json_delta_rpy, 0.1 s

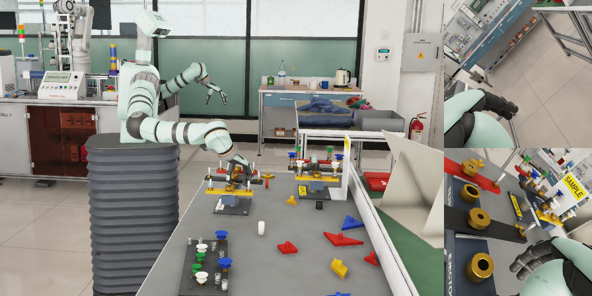R 343 -640 915, 0 0 -100, 92 40 0, 40, tips 26 12 104, 20 65 106, 6 64 105. L 399 412 1039, 0 0 -100, -98 17 0, 81, tips 13 10 103, 18 -89 104, 3 -90 105. Base. Camera 79 -2085 1382, 14 96 -23, 99 -14 1

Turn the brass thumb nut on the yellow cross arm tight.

{"right": {"position": {"x": 0.2, "y": -4.7, "z": 0.1}, "grip": 0.40, "thumb": {"thumb_x": -1.5, "thumb_y": 0.6, "thumb_z": -0.2}}, "left": {"position": {"x": 0.5, "y": -0.1, "z": -0.1}}, "base": {"forward": 0.2, "left": 0.1, "turn_left": 0.0}}
